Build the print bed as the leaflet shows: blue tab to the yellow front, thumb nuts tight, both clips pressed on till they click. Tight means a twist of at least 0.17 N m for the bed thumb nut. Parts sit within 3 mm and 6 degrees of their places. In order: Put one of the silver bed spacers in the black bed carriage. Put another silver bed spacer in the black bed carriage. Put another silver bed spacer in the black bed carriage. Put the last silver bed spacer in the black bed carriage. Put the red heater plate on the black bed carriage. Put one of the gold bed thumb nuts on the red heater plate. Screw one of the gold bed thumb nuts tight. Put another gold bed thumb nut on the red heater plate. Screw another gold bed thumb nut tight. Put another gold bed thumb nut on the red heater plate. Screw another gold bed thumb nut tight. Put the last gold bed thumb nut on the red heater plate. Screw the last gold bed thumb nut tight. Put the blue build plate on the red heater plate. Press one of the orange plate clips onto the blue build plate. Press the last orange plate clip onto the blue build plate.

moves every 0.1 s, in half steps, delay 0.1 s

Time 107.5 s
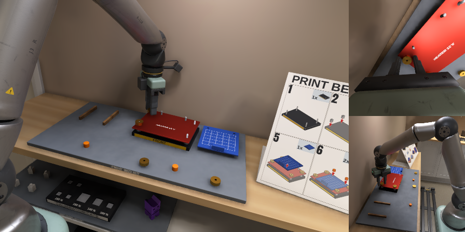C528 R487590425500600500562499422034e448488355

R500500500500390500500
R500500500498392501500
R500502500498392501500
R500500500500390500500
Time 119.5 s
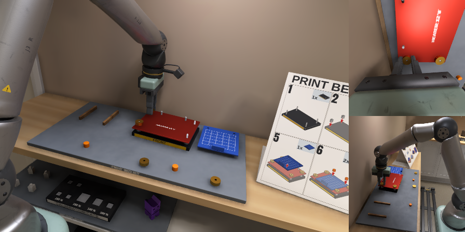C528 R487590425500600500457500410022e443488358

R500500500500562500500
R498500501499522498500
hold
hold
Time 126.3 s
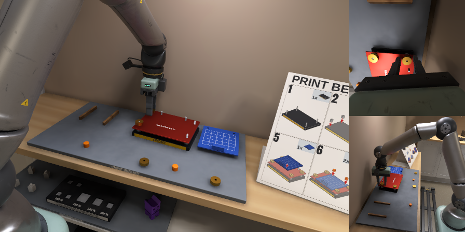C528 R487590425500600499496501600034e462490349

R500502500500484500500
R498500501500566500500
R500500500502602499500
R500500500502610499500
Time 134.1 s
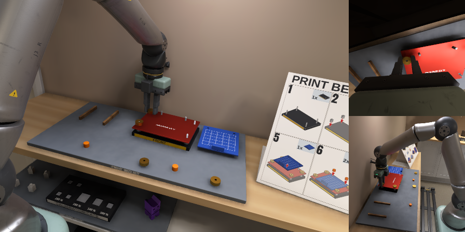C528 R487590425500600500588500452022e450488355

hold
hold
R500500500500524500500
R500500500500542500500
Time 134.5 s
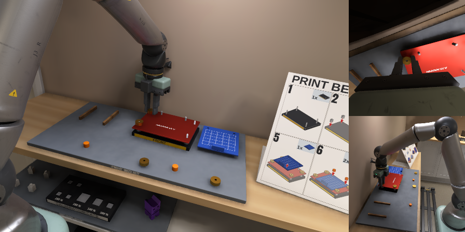C528 R487590425500600500585500448022e450488355

R500500500500530500500
R500500500500512500500
hold
hold
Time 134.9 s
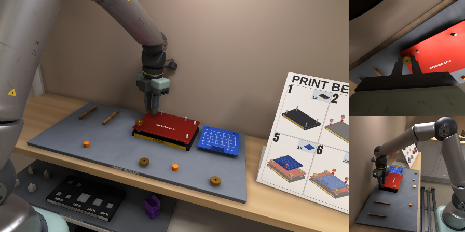C528 R487590425500600500574500433022e449488355

R500500500500524500500
R500500500500542500500
R500500500500532500500
hold
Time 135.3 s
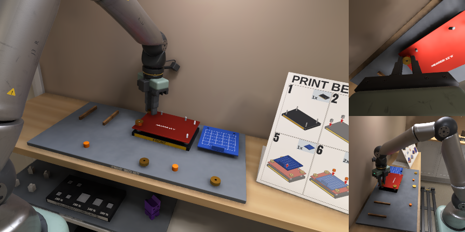C528 R487590425500600500561500421022e448488356

hold
R500500500500502500512
hold
hold
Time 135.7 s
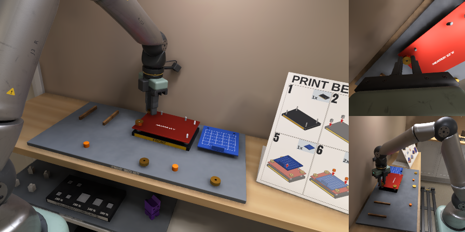C528 R487590425500600500559500419034e448488356

hold
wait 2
R500500500500500500466
hold
hold
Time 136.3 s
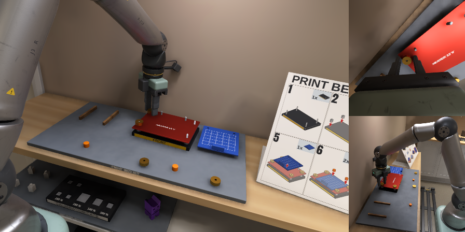C528 R487590425500600500559500419022e448488356

hold
R500500500500512500500
R500500500500534500500
R500500500500550500500
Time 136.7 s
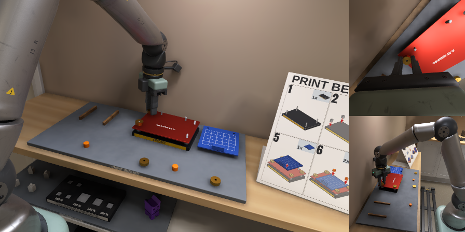C528 R487590425500600500549500413022e447488356

R500500500500556500500
R500500500500544500500
R500500500500524500500
hold
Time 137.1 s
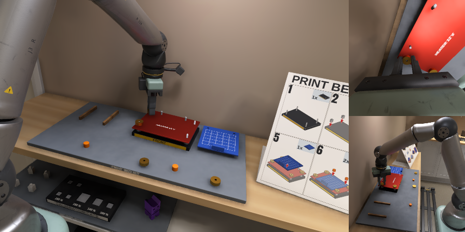C528 R487590425500600500522500403022e446488357

hold
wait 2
R500500500500502500512
hold
hold
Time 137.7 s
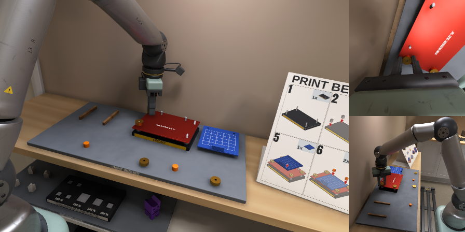C528 R487590425500600500521500402034e446488357

hold
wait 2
R500476482500478500500
R500454457500458500503
R502466426500452500500
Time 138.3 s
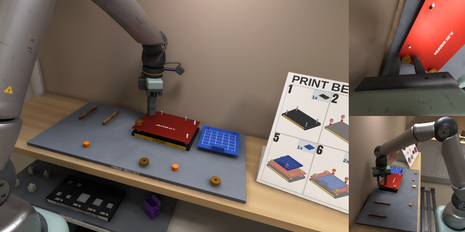C528 R487587422500600500532500405034e445485352

R504492404500454500500
R503502394500454500500
R502504392500456500500
R503504394498456501500
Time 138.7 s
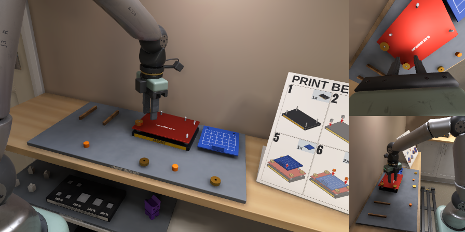C528 R488584401500600501563500422037e440480336

R503504394497456500504
R503504400499458498500
R502504411500464500500
R502502426498470501500
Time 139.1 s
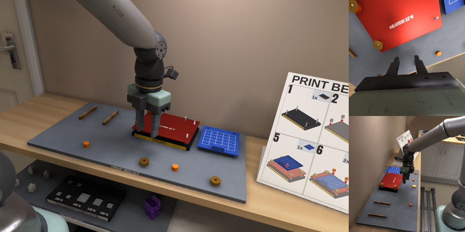C528 R488586378501600500584500446041e433477324

R501502443498476501500
R501502462498484501500
R502500477500492500500
R501500492499496498500
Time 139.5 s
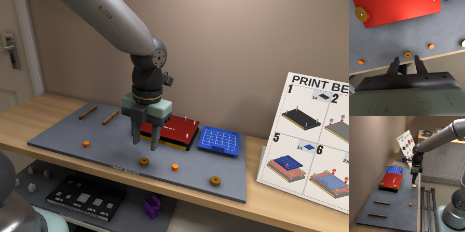C528 R488586367500600500592500460041e430476320

R500500497
R500500500
hold
hold
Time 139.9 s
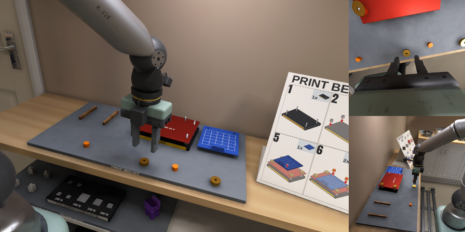C528 R488586366500600500592500461041e430476319

R500522500
R500544500
R500552500
R499548498501500502500
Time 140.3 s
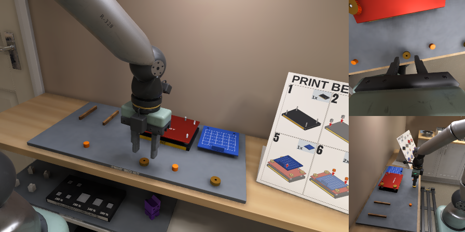C528 R488594366500600500592500461041e434477323

R500534500
R500520500
R500510500
hold
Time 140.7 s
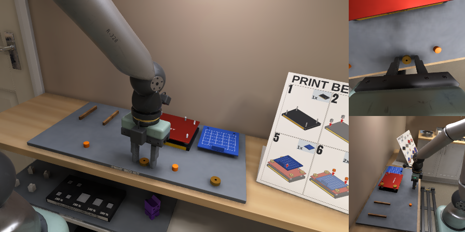C528 R488599366499600500592501461041e437478326

hold
R500498500500500500460
hold
R500500500
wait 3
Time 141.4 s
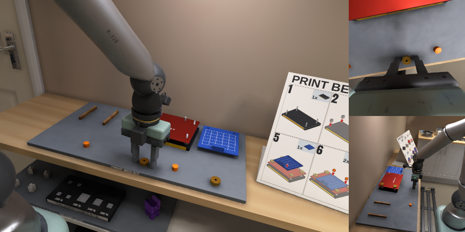C528 R488599366499600500592501461041e437478326

hold
hold
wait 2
R500470500500484500500
R500438500500466500500
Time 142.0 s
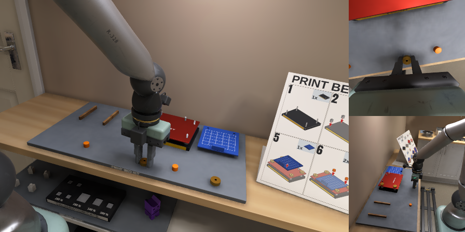C528 R488598366499600500593501463022e436477325

R501426502500458500500
R508430506500456500500
R524438519500454500500
R543450534500450500500
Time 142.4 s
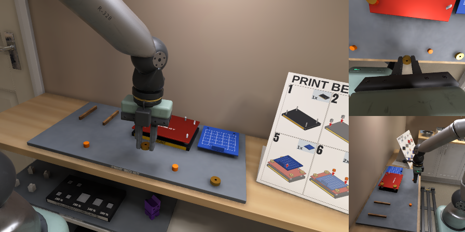C528 R490583367500600500600500494022e430476319

R562470550500452500500
R573488556500458500500
R575498559499460498500
R574500558500460497500
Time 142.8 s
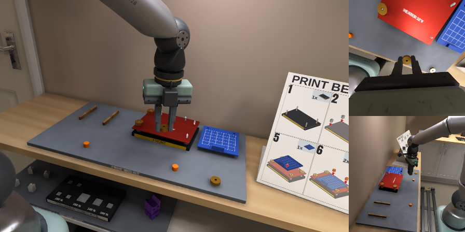C528 R504577378499600500596501529022e441479331

R567500553502464499500
R556504546502470499500
R532508531502482499500
R509512513
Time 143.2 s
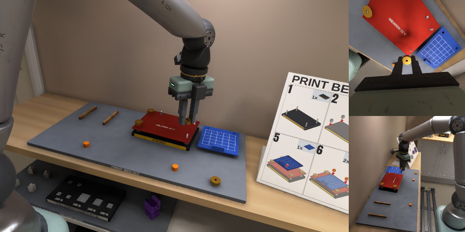C528 R517577389500600500585500552022e451483340

R500508506
R498506504
hold
hold
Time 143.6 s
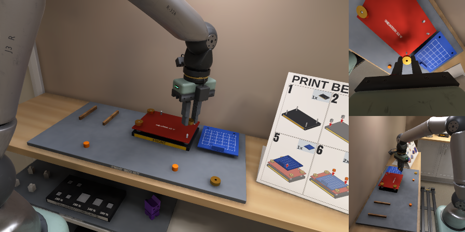C528 R517579390500600500585500553022e451483341

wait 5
R499502498
R499506498
R499510498
R499512498
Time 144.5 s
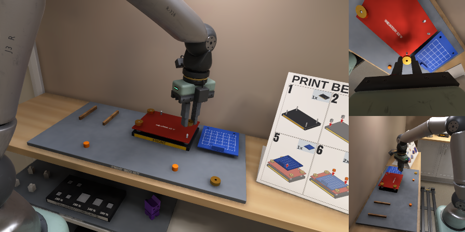C528 R517580390500600500585500553022e452483341

R500512500
R502512499500498500500
R502510499
R500510500
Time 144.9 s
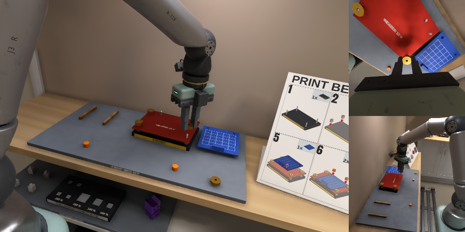C528 R517583390500600500585500553022e452484341

R498510501
R500510500
R500510500
R500512500
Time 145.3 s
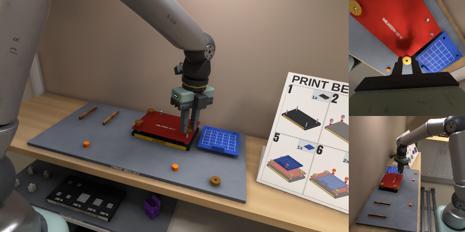C528 R517585390500600500585500553022e453484342

R500512500
R500510500
R500510500
R500510500
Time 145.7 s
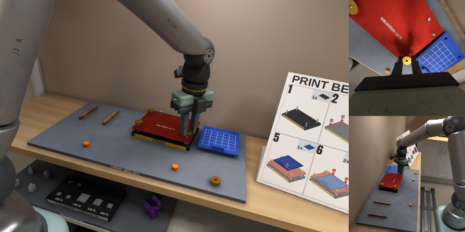C528 R517588390500600500585500553022e454485343

R500512500
R500512500
R500508500
R500500500
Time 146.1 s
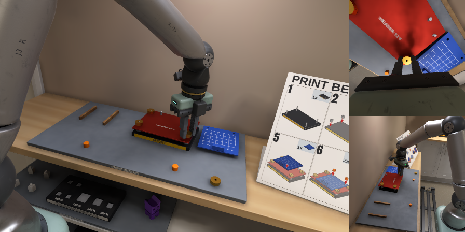C528 R517590390500600500585500553022e455485343

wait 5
R499500498500544500500
R499500498500590500500
R499500498500604500500
R499500498500604500500
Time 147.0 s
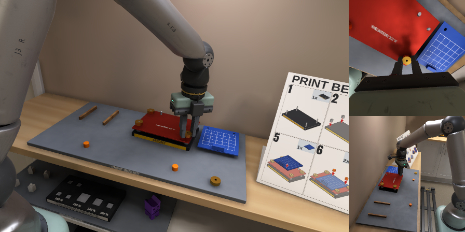C528 R517590390500600500599500513022e453485345

R499500498500604500500
R499500498500606500500
R499500498500606500500
R499500498500604500500
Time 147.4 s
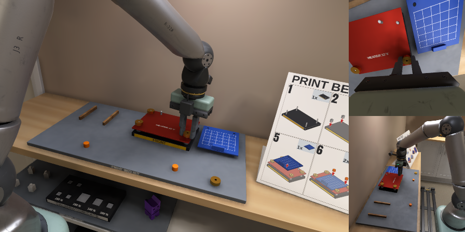C528 R517590390500600500578500438022e451486348

R499500498500604500500
R500500500500604500500
R500500500500604500500
R500500500500606500500
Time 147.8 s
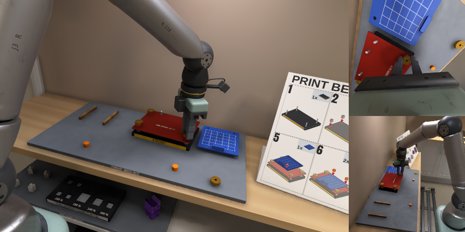C528 R517590390500600500511500401022e449486352

R500500500500606500500
R500500500500604500500
R500500500500604500500
R500500500500590500512
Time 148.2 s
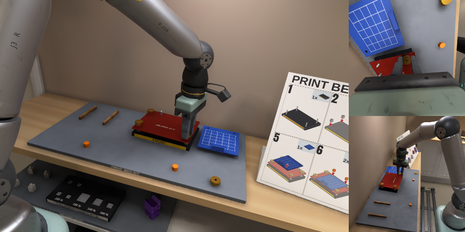C528 R517590390500600500436500423022e446487356

R499500498500514500500
R500500497500432500500
R502498499500396500500
R501498502500390500500
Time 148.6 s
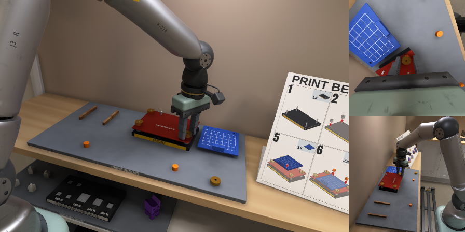C528 R517590390500600500442500418034e447487354

R500498500500390500500
R500500500500390500500
R500500500500390500500
R500500500500390500500
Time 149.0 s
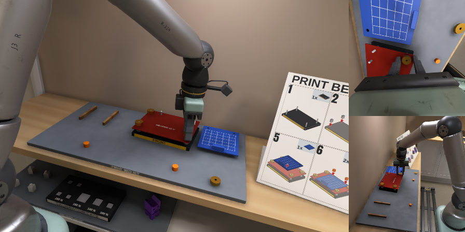C528 R517589390500600500523500403034e450486350

R500500500500392500500
R500500500500392500500
R500500500500390500500
R500500500500404500478
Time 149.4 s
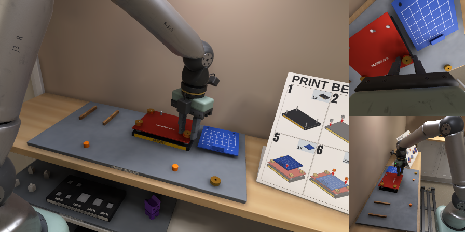C528 R517589390500600500587500451034e452485346

R500500500500484500500
R500500500500566500500
R500500500500604500500
R500500500500610500500
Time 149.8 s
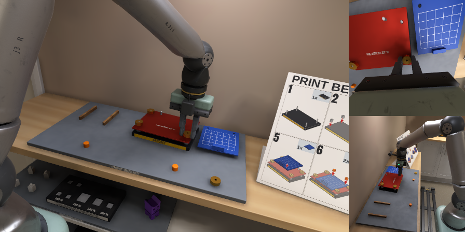C528 R517589390500600500584500446023e452485347

R500500500500610500500
R500500500500610500500e484504522
R502500499500610500500
R502500499500610500500
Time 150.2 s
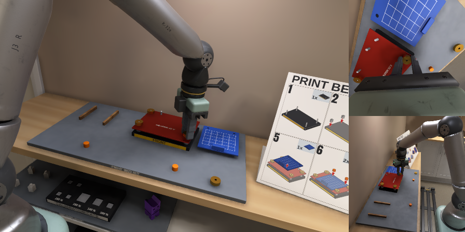C528 R517590390500600500516500401023e449486351

R502500499500610500500
R502500499500610500500
R499500498500610500500
R499500498500602500500
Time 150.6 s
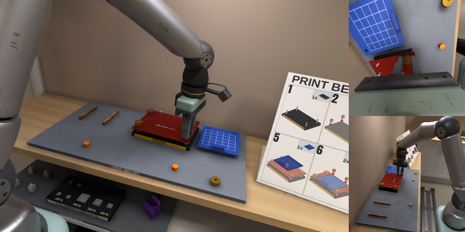C528 R517590390500600500437500422022e446487356

R499500498500562500500
R500500497500522500500
hold
hold
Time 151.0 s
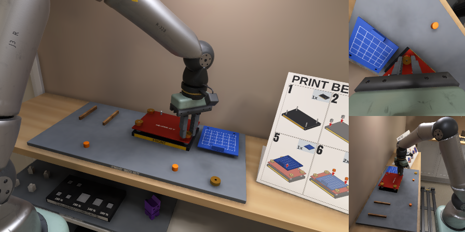C528 R517590390500600500412500452022e445488357

R499500498499452498512
R499500498499406498500
R500500500500390500500
R501500502500388500500
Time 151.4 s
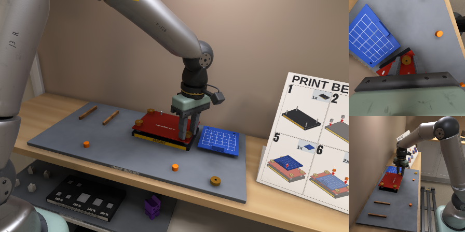C528 R517590390500600500442500419034e447487354

R500500500500390500500
R500498500498390501500
R500498500500390500500
R500500500500390500500
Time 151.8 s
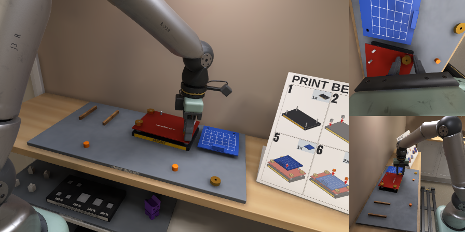C528 R517589390500600500522500403034e450486350

R500500500500392500500
R501500502500392500500
R500500500500390500500
R499500498500390500500
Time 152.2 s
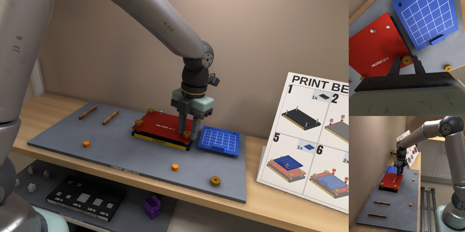C528 R517589390500600500587500451034e452485346

R500500500500390500500
R500500500500390500500
R500500500500390500500
R500500500500390500500
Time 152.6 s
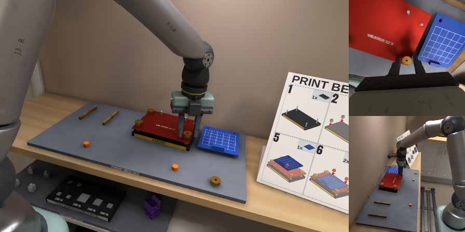C528 R517589390500600500595500532034e455485343

R500500500500390500500
R500500500500392500500
R500500500500392500500
R500500500500390500500
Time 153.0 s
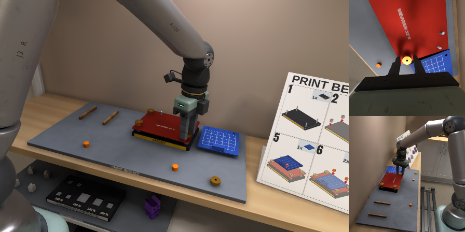C528 R517589390500600500540500592034e457485340

R500500500500390500500
R500500500500406500478
R500500500500484500500
R500500500500566500500
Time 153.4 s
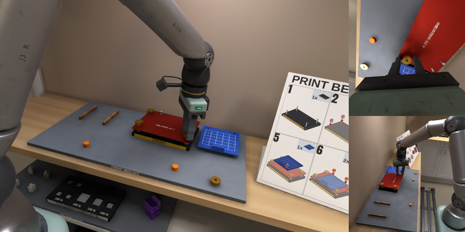C528 R517589390500600500471500596024e459485339

R499500498500602500500
R499500498500610500500
R499500498500610500500
R499500498500610500500
